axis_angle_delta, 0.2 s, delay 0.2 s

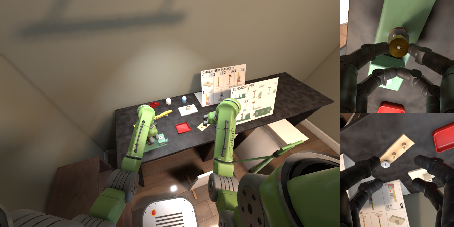R 502 -321 186, 38 -10 -92, 26 96 0, 44, tips 18 -30 147, 18 30 146, -18 30 146, -18 -30 146. L 506 52 79, 0 -1 -100, 89 45 0, 21, tips 17 20 146, 18 -17 146, -18 -6 141, -18 6 141. Base. Head -8 50. Camera 112 -13 789, 63 -9 -77, -14 -99 0

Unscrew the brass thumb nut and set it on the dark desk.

right position: -0.1 0.1 0.1; rotation: -0.80 -0.61 -0.04 0.1; thumb: 0.0 -0.1 0.0; index: 0.0 0.0 0.0; middle: 0.0 0.0 0.0; ring: 0.0 0.0 0.0
left position: 0.5 1.6 0.0; rotation: 0.01 0.00 1.00 57.8; gripper: 0.6; thumb: 0.1 -1.7 -0.6; index: 0.0 2.0 -0.8; middle: 0.0 0.7 -0.3; ring: 0.0 -0.7 -0.3
base: 0.0 0.0 0.0
